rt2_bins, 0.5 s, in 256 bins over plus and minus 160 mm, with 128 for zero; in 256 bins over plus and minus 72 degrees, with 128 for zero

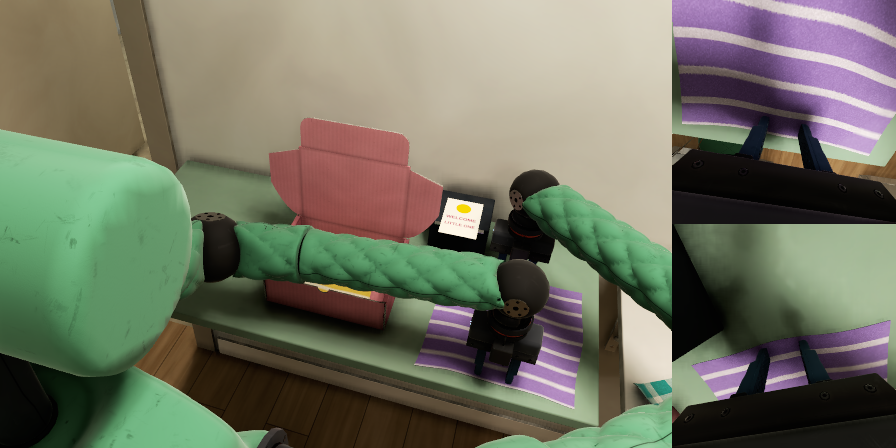R 815 -385 814, 0 0 -100, -8 -100 0, 42. L 575 -365 814, 0 0 -100, -9 -100 0, 42. Base. Camera -92 -261 1689, 73 19 -66, 26 -97 0

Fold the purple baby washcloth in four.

0 128 128 128 128 128 128 204 129 128 128 128 129 129 204 128 128 128
